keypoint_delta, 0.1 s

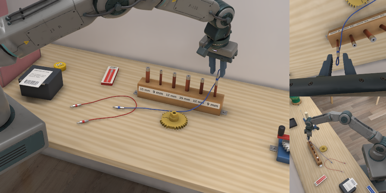R 255 590 1025, 16 97 20, -81 1 58, 24. Base. Camera 756, 1 56 83, 100 -2 0

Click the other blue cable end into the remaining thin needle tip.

R481481485498500498498500498
